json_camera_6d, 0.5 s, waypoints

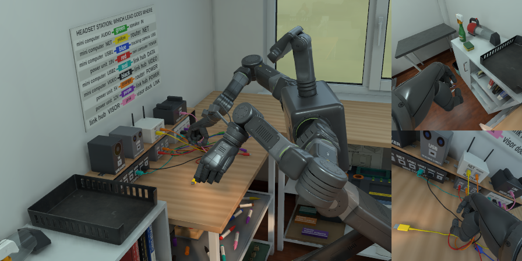R 4 69 1957, -5 97 22, -83 -17 54, 7, tips 18 31 107, 18 63 108, 6 43 74, -10 41 66, -21 39 60. L 22 142 1334, -29 77 57, 56 -34 75, 7, tips 17 -31 107, 18 -62 108, 6 -43 74, -10 -40 66, -22 -39 60. Base. Camera 907, -6 -92 -38
{"right": {"position": [0.004, 0.069, 1.957], "rotation": [-0.561, 0.156, -0.813, -0.826, -0.169, 0.537], "gripper": 0.007, "thumb": [0.018, 0.031, 0.107], "index": [0.018, 0.063, 0.108], "middle": [0.006, 0.043, 0.074], "ring": [-0.010, 0.041, 0.066], "little": [-0.021, 0.039, 0.060]}, "left": {"position": [0.022, 0.142, 1.334], "rotation": [-0.774, -0.537, 0.336, 0.564, -0.344, 0.751], "gripper": 0.007, "thumb": [0.017, -0.031, 0.107], "index": [0.018, -0.062, 0.108], "middle": [0.006, -0.043, 0.074], "ring": [-0.010, -0.040, 0.066], "little": [-0.022, -0.039, 0.060]}, "base": [0.000, 0.000, 0.000]}

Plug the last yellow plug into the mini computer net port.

{"right": {"position": [0.014, 0.154, 1.890], "rotation": [-0.374, 0.210, -0.904, -0.928, -0.090, 0.363], "gripper": 0.007, "thumb": [0.018, 0.031, 0.107], "index": [0.018, 0.062, 0.108], "middle": [0.006, 0.044, 0.074], "ring": [-0.010, 0.041, 0.065], "little": [-0.021, 0.039, 0.059]}, "left": {"position": [0.022, 0.142, 1.333], "rotation": [-0.774, -0.537, 0.336, 0.564, -0.345, 0.750], "gripper": 0.006, "thumb": [0.017, -0.031, 0.107], "index": [0.017, -0.063, 0.107], "middle": [0.006, -0.044, 0.074], "ring": [-0.010, -0.040, 0.067], "little": [-0.022, -0.039, 0.060]}, "base": [0.000, 0.000, 0.000]}
